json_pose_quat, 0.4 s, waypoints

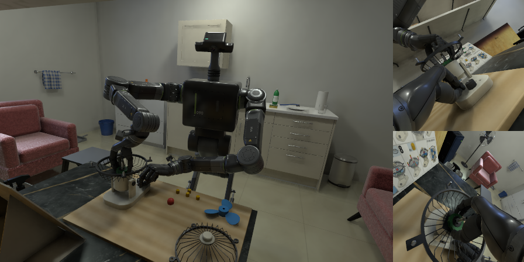R 486 -222 898, 0 0 -100, -15 -99 0, 41, tips 11 17 124, 25 73 126, 6 75 126, -10 43 56, -22 42 51. L 413 -185 795, 61 -44 -67, -54 39 -75, 0, tips 15 -47 121, 25 -49 125, 5 -51 125, -10 -42 58, -22 -41 53. Base. Camera 1086 239 1267, -92 -27 -28, -30 95 6
{"right": {"position": [0.486, -0.222, 0.898], "rotation": [0.000, -0.997, 0.077, 0.000], "gripper": 0.041, "thumb": [0.011, 0.017, 0.124], "index": [0.025, 0.073, 0.126], "middle": [0.006, 0.075, 0.126], "ring": [-0.010, 0.043, 0.056], "little": [-0.022, 0.042, 0.051]}, "left": {"position": [0.413, -0.185, 0.795], "rotation": [0.186, -0.416, 0.813, -0.364], "gripper": 0.000, "thumb": [0.015, -0.047, 0.121], "index": [0.025, -0.049, 0.125], "middle": [0.005, -0.051, 0.125], "ring": [-0.010, -0.042, 0.058], "little": [-0.022, -0.041, 0.053]}, "base": [0.000, 0.000, 0.000]}

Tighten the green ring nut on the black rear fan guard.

{"right": {"position": [0.485, -0.222, 0.900], "rotation": [0.001, -0.997, 0.073, 0.001], "gripper": 0.048, "thumb": [0.010, 0.014, 0.124], "index": [0.025, 0.077, 0.126], "middle": [0.006, 0.079, 0.126], "ring": [-0.010, 0.044, 0.055]}, "left": {"position": [0.413, -0.185, 0.802], "rotation": [0.187, -0.416, 0.813, -0.363], "thumb": [0.017, -0.053, 0.120], "index": [0.022, -0.044, 0.124], "middle": [0.006, -0.046, 0.123], "ring": [-0.010, -0.043, 0.058], "little": [-0.021, -0.041, 0.052]}}
